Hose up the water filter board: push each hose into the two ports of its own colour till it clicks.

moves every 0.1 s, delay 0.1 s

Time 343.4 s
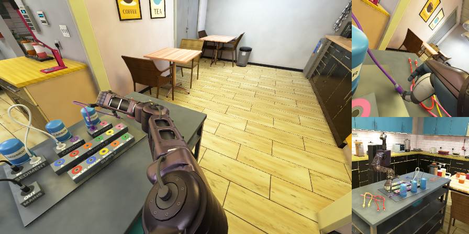C537 R422614409489598519500481598016t513520604i513559605m505537562r492534555l482533550e485573341 E422537

R498505500t500509499i501490498m500500499r500500499l500500499
R497508500t500503500i500496499m500499500r500499500l501500500
R498510501500501500500t500511498i501490497m500500498r500500498l500500499
R498511501t500496501i499505501m500500501r500500501l500500501
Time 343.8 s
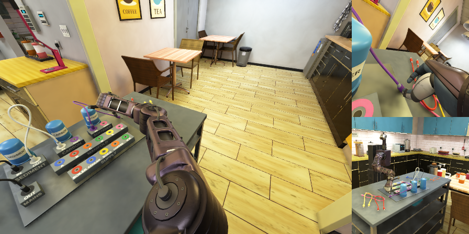C537 R421617410489598519500481598007t513525604i514553604m505536562r492534555l482533549e483574340 E422537

R498511500
R499509499
R500507499
R501504499
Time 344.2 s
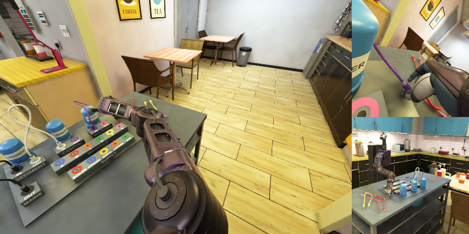C537 R420621410489598519501481598013t513522605i513557605m505537563r492534556l482533550e481576339 E422537

hold
hold
Rt499500500
Rt499506500i500496500
hold
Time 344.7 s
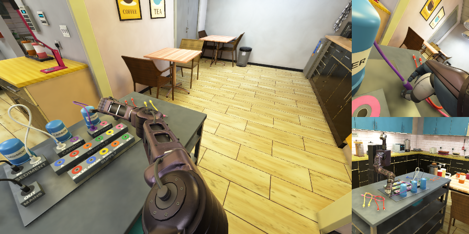C537 R420622411489598519501481598013t513522605i513557605m505537563r492534556l482533550e480577339 E422537

R500499499i500496500
R500498498t500505500i500495500
Rt500504500
Rt500505500i500495500
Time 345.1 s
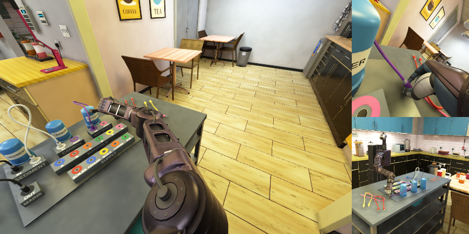C537 R420622410489598519501481598005t512527605i513553605m505537563r492534556l482533550e480577339 E422537

R501499499t501505498i501495498m500500499
Rt501512496i502488496m500500498r500500498l501500498
Rt502518492i503482492m500500497
Rt502519492r500500497
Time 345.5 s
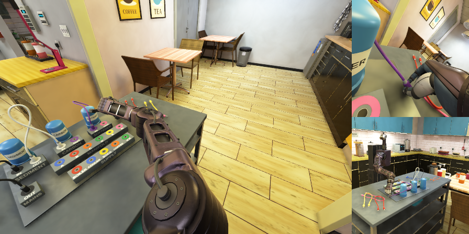C537 R420622411489598519501481598003t513529605i513551605m505537562r492534555l482533550e480577339 E422537

Rt502519492i503481492m500500497l501500498
Rr500500498
Rm500500497r500500498l501500498
R502495499r500500498l500500498
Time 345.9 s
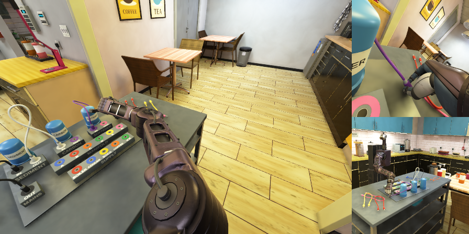C537 R420622411489598519501481598001t513530604i513550605m505537558r492534552l483533547e480577339 E422537

R503491499
R504486499m500500497r500500498l500500498
R505484499
R504489499
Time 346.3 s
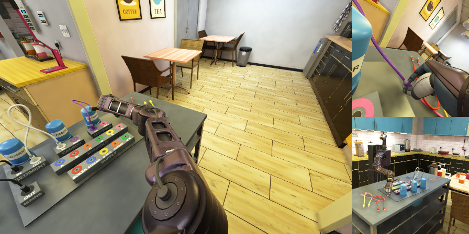C537 R421618411489598519501481598001t513530604i513551605m505537556r492533550l482533545e482576340 E422537

R502495498m500501498r500501498l500501499
hold
hold
Rt503522491i504479491r500501499l500501499
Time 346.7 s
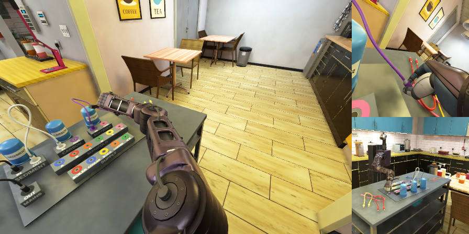C537 R422616410489598519501481598002t513530604i513551605m506538553r492534548l482534544e484574340 E422537

Rt503526488i505475488
hold
R501498499i505474487r499501499
R502490497500500502500l500501500
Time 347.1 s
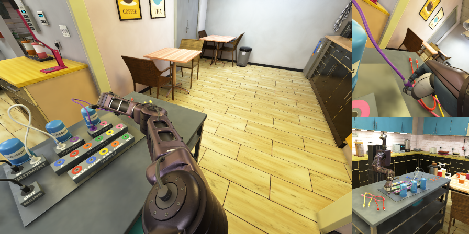C537 R422616411489598519501481598001t512530604i513550605m506538553r492535548l482534543e484574340 E422537

R503481494499499506500
R504475490499497511500
R504471485498496516500e536484510
R505469475497496518500
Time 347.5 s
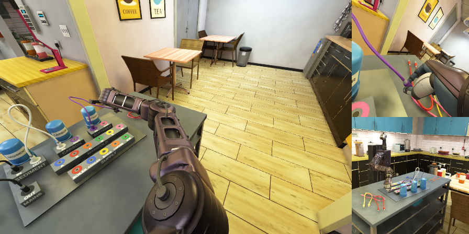C537 R423608408477596518500482598001t512530604i514550605m506538553r491536547l482535543e491572342 E422537

R505469465497496519500
R504473456497496517500t505527487
R502477450496496515500
R497481448496496514500
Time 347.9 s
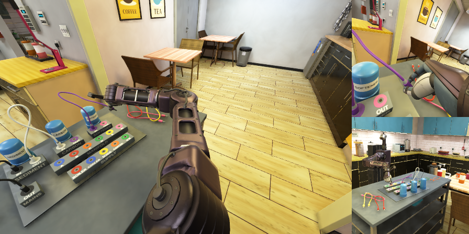C537 R423596393453587513499485599001t512530604i514550605m506538553r491536547l482535543e508563345 E422537

R489484450496496515500
R476487456496496515500
R464490464496496515500
R455494473496496515500
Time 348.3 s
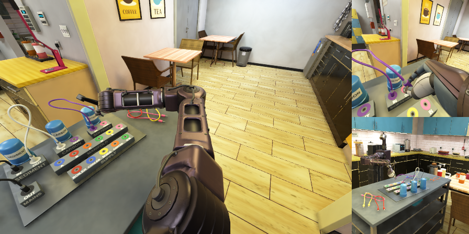C537 R416589373435576506497490599001t513530604i514550605m506538553r491536547l482535543e514559345 E422537

R451499480496496515500
R453506484495496515500
R459513487495496517500
R471522492495496518500
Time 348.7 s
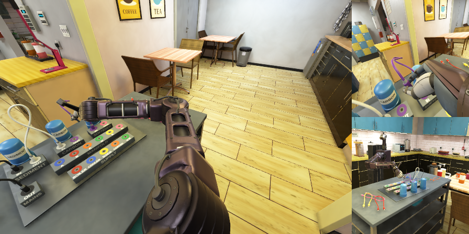C537 R396590365420560497493495600001t513530604i514550605m506538553r491536547l482535543e501569344 E422537

R482529495495496518500e495520495
R491532496496496514500e499519495
R495531496497497510500e499519495
R498523498498499505500e499517495
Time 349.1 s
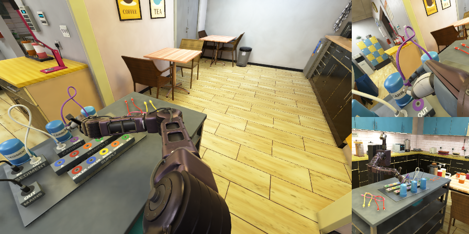C537 R388602363409540489488499599001t514530604i514550605m506538553r491536547l482535543e497578342 E422537

R500515499
R501507499
hold
hold
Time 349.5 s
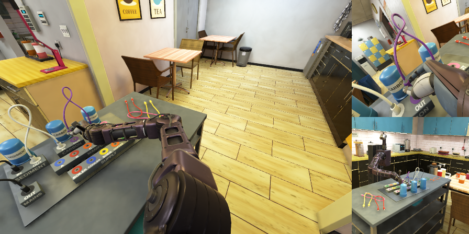C537 R387607363408537488487500599001t514530604i514550605m506538553r491536547l482535543e497583341 E422537

hold
R500500499
R500502499
R500505499501500499500e500506498
R501505498502500498500e500508497
R501504498
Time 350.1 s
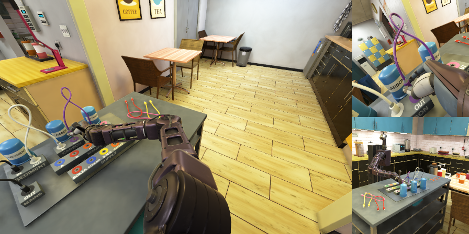C537 R387609363408537488487500599001t514530604i514550605m506538553r491536547l482535543e497584340 E422537

R500504498501500498500
R500504499
R500503499
R500502499
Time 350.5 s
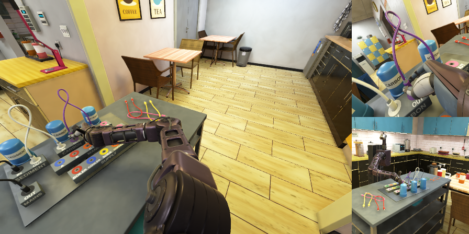C537 R388611363409540489487499599001t514530604i514550605m506538553r491536547l482535543e497586340 E422537

R500502499
R500501499501500495500
R500500499502500490500
R500500499502500487500
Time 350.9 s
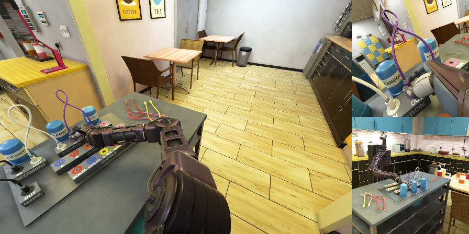C537 R388612363410542489487499599001t514530604i514550605m506538553r491536547l482535543e496586339 E422537

R500500498502500486500
R499500498502500486500
R499500498501500488500t502526488
R500501499501500492500
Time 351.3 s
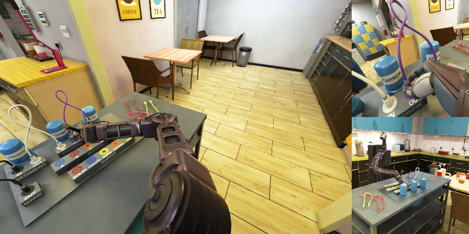C537 R387612363421561491487498599001t514530604i514550605m506538553r491536547l482535543e492581341 E422537

R501501499
hold
hold
R503501499499500501500t502528486i505472485
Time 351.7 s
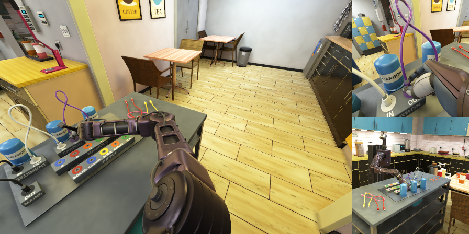C537 R387613363424565491487498599001t514530604i514550605m506538553r491536547l482535543e491581341 E422537

R504502499t502529485i505471484
R503504499500500501500
R502507498
R502509498
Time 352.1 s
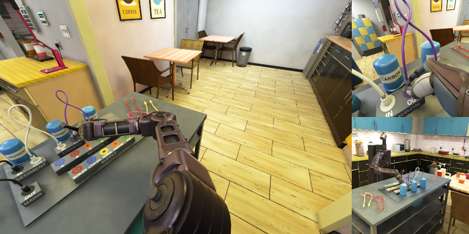C537 R388613363423563491487498599001t515531604i514550605m506538553r491536547l482535543e492581341 E422537

R502511498
R501511498
R502510497
R502513497499500499500
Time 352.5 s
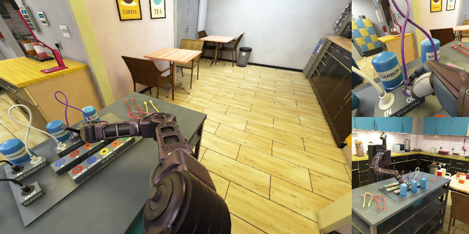C537 R388615363423563491487498599001t516531604i514551605m506538553r491536547l482535543e492582341 E422537

R502514497
R502513497
hold
hold
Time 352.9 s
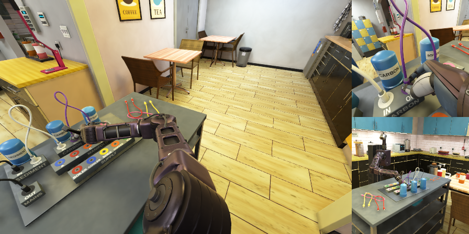C537 R388616363422562491487498599000t519532604i514552605m506538553r491536547l482535543e492583341 E422537

R501511497
R501510497t498526487i505471485
R501505498499500499500t497524488i504473487
R500500499500500500500t497518492i503479491
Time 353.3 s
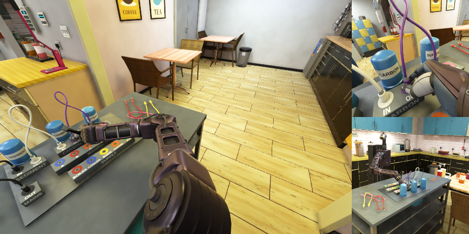C537 R388616363422562491487498599000t520532603i514552605m506538553r491536547l482535543e492583341 E422537

R500499499t499506498i501492498
Rt501499500i501501500
Rt501497500i501503500
Rt501496500i501505500
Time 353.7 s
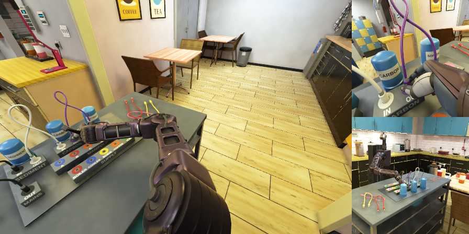C537 R388615363422562491487498599003t520530604i514553606m506538553r491536547l482535543e492583340 E422537

Ri500503500
Rt499497500
Rt496496500i499499500m500499504r500498502l500500502
R500498499t495496501i499499500m500498506r500498505l500498504
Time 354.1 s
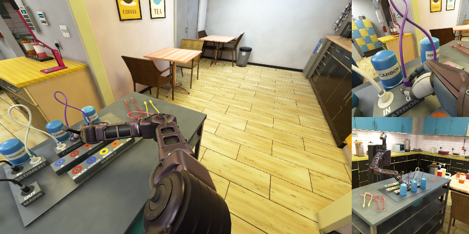C537 R388616363422562491487498599009t519526604i514557606m506538554r491535547l482535543e493583340 E422537

R500493499500500496500t495497501m500499506r500499504l501498505
R499488500500500493500t496498501m500500505l500499503
R499485500500500491500t497499500m500500504r500500502
R499486499500500491500m500500502l500500501
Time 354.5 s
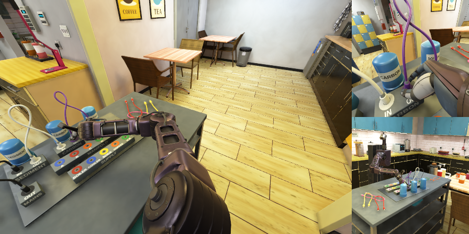C537 R388613363427567491487499599011t514523605i513556606m506536560r491534552l482534548e491581340 E422537

R499490499m500500502
R500496499500500498500r500500502l501500501
Rl501500501
Rt500505500i500494500r500500502l501499502
